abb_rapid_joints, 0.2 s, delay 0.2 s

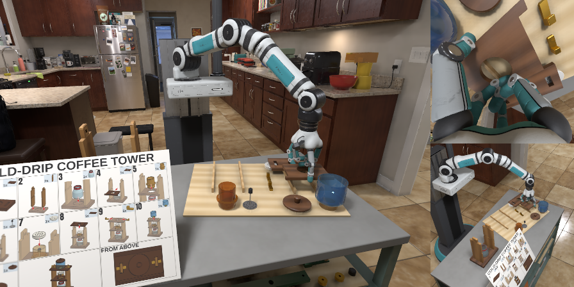R joints -30 67 61 0 52 -136, 650 349 75, 0 0 -100, -97 23 1, 94, tips 0 -79 147, -19 7 93, 24 34 147, -25 35 147, 10 3 128. Torso joints 776. Base. Camera 1380 -133 502, -91 19 -37, 21 98 -2
MoveAbsJ [-30.4,66.7,61.1,0.4,52.1,-136.3], vmax, fine, tool0;
g_MoveTo 93.6;
Set_thumb [0.0,-79.5,147.4];
Set_index [-19.5,6.8,93.1];
Set_middle [24.3,34.2,147.0];
Set_ring [-25.2,34.8,147.2];
Set_little [10.2,3.3,128.4];
Set_torso [776.0];
Set_base [0.0,0.0,0.0];

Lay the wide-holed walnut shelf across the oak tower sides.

MoveAbsJ [-29.8,59.2,65.1,0.4,55.6,-126.1], vmax, fine, tool0;
g_MoveTo 78.1;
Set_thumb [0.0,-66.2,149.9];
Set_index [-19.9,6.5,93.5];
Set_middle [22.7,24.9,144.6];
Set_ring [-23.2,26.1,145.1];
Set_little [10.1,3.3,128.6];
